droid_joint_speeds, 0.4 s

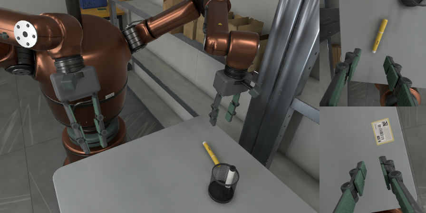R joints 150 61 -118 93 -63 68 -131, 665 -113 995, 37 2 -93, 3 -100 -1, 31. L joints 135 70 -114 93 124 -86 30, 670 317 908, -10 2 -100, -16 -99 0, 50. Torso joints 175. Camera 1111 -176 1412, -70 40 -59, 49 87 0

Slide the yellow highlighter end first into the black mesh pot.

[-0.04, 0.40, -0.02, -0.09, 0.14, 0.47, -0.43, 0.78, -0.27, -0.20, -0.02, -0.09, -0.06, 0.24, -0.08, 0.64, 0.000]
